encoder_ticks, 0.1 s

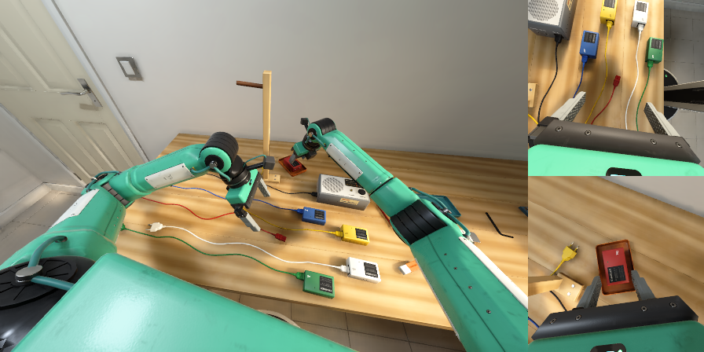R joints 68 4 -62 63 -123 75 3, 761 73 72, 30 32 -90, 72 -69 -1, 56. L joints 53 48 -49 136 -95 89 -9, 408 125 145, 3 -44 -90, -100 -6 0, 110. Torso joints 577. Camera 133 27 571, 67 22 -71, 31 -95 0
2825,2097,1344,2763,646,2903,2088,56,2654,2597,1493,3591,967,3061,1944,110,577

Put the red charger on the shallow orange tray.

2853,2111,1354,2798,665,2945,2105,77,2654,2597,1493,3591,967,3061,1944,110,577
